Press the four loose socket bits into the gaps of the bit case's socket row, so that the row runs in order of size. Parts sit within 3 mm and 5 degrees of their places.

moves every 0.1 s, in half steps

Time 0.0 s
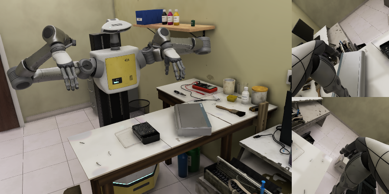C521 R413578511500600500551500414104t509490633i525612635m507613635r489613631e332580557 L532594575500600500449500586104t509510633i525388635m506387635r489387631e589569648

R500498504 L500498502
Li499500500m500502500
Li497500500m499521498r499511501
Li494500500m498547484r499545493
Li493500500m500558458r500563468
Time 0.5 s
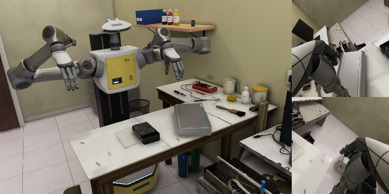C521 R413578512500600500551500414104t509490633i525612635m507613635r489613631e332580557 L532594575500600500449500586088t509510633i520388635m505424626r487418629e589569648

Lm501542454r501554444
Lm502518467r502525450
hold
Lm500501493
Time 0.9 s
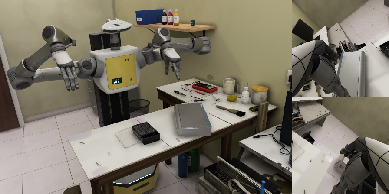C521 R413578512500600500551500414104t509490633i525612635m507613635r489613631e332580557 L532594575500600500449500586073t509510633i517389635m507453585r489457573e589569648

Lm500500495r500499497
Ri499500500m500498500
Ri497500500m499479498r500489501
Ri494500500m498453484r499455493
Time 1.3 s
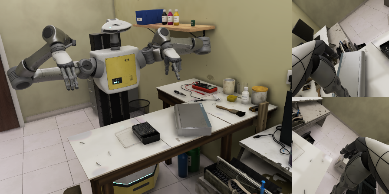C521 R413578512500600500551500414100t509490633i523612635m506599634r489606632e332580557 L532594575500600500449500586073t509510633i517389635m507453580r489456571e589569648

Ri493500499m500442458r499437468
Rm501458454r500447443
Rm502482467r501476449
Rr501495476
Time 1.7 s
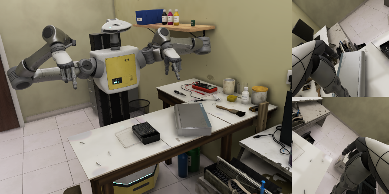C521 R413578512500600500551500414074t509490633i517612634m506547586r488543575e332580557 L532594575500600500449500586073t509510633i517389635m507453580r489456571e589569648

Rm500499493r501499493
Rm500500495r501500497
hold
hold
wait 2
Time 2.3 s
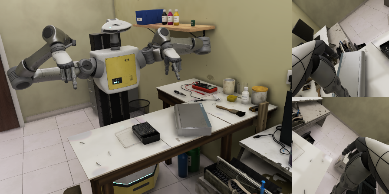C521 R413578512500600500551500414074t509490633i517612634m507547580r490543571e332580557 L532594575500600500449500586073t509510633i517389635m507453580r489456571e589569648

hold
hold
Rt500503501i499497501 L515492485502494502500t500497501i499501500e498480504
Rt501506501i499490502 L532484462502488502500t501494501i499504501e492468498
Rt502509500i500487501 L551478439504482504500t501491500i499507500e487462491
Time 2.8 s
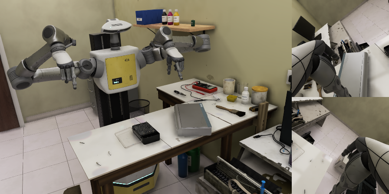C521 R413578512500600500551500414066t509494634i516606635m507547580r490543571e332580557 L536593570499600502444498583066t509506634i516394636m507453580r489456571e588566648

R500498502t501510500i500487500 L564480424506480506500t502490500i500508500e483466481
Rt501510499i500490497 L573490418506476506500t501490500i500507499e482482471
Rt502510498i500490494 L578508423504476506500t502490498i500507499
Rt502510495i500490492 L575538442504476506500t502490495i500509496
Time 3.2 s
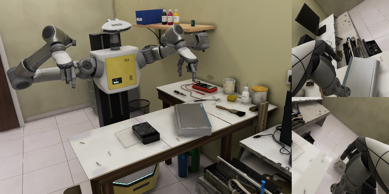C521 R413578511500600500551500414044t512508633i516590631m507547580r490543571e332580557 L551592553493600507432490572047t512492633i516404635m507453580r489456571e584562643

Rt502510492i500490491 L566568464504476504500t502490491i500510492
Rt503510490i501491494 L544592493504476504500t502490490i500510490
Rt502510493i501490497 L521602517502476506500t502490493i500509492
Rt502509496i501490499 L502606536502474506500t502490497i501509496
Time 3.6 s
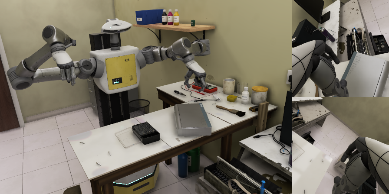C521 R413578511500600500551500414025t515521622i517577624m507547580r490543571e332580557 L558611552488599509421485559028t515479623i516418624m507453580r489456571e586571641

Rt501507499i501489500 L492600543504476506500i501510498e515550515
Ri501495500 L490578539504482506500i501510500e511534513
Rt501504500i501495500 L492554529502488506500t500498500i501510500
Rt501505500i501496500 L493526516502492502500t501497500i501505500
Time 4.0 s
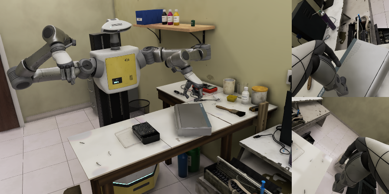C521 R413578512500600500551500414015t516527622i518569624m507547580r490543571e332580557 L556626559483598509415480549016t516474622i518430624m507453580r489456571e589579645

Rt501507500i500496500 L496508508t501495500i501506500
Rt501504500 L500498502500500500500t501495500
Rt501504500 Lt501495500i500503500
Rt500500501 Lt501495500
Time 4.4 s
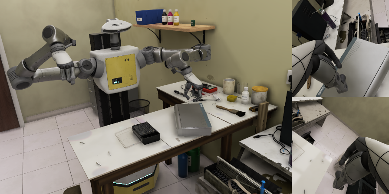C521 R413578511500600500551500414008t517533622i518566624m507547580r490543571e332580557 L556627559483598509415480548008t517468622i519434624m507453580r489456571e589579644

Rt500504499i501495498m500500499r500500499 Lt500498499i500502499
Rt500501500i500499500m500501500r499500500 Lt500495498i501506497m500500498r500500498
R500496504i500499500 L500498504t500498500i500500499m500499500r500501500
R500496506t500501501i499502501m500500501r500500501 L500498506i499498501r500500501
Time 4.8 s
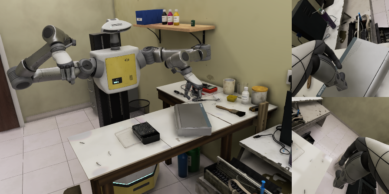C521 R413578512500600500551500414006t517534622i519565624m507547580r489543571e332580557 L556626560483598510415480548003t517464622i519436622m507453579r489457571e589579645

hold
Li500499501m500500501
hold
hold
R510472499500494500500 L500498502
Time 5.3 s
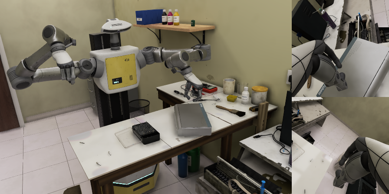C521 R413578512500600500552500414005t517535623i518566624m507547580r489543572e332580557 L556626560483598510415480548005t517464622i519434624m507453580r489456572e589579645

R526442492500488500500
R551420481498480500500
R575414474498474500500e587452439
R596424464500472500500e601450438
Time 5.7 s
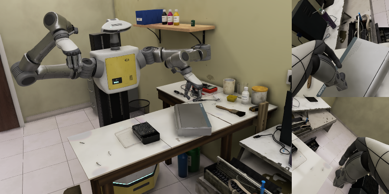C521 R425562507499600501564501423005t517535623i518566624m507547580r489543572e344572548 L556627560483598510415480548005t517464622i519434624m507453580r489456572e589579645

R608440460498472498500e605454444
R616464455498472498500e607472448
R617482453498472498500
R621504451498474498500
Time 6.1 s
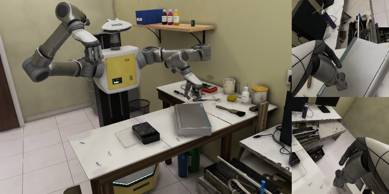C521 R448556497499600501578501438005t517535623i518566624m507547580r489543572e366565537 L556626560483598510415481548005t517464622i519434624m507453580r489456572e589579645

R621522451498474498500
R615540453498472498500
R606550458498472498500
R580552469498478498500
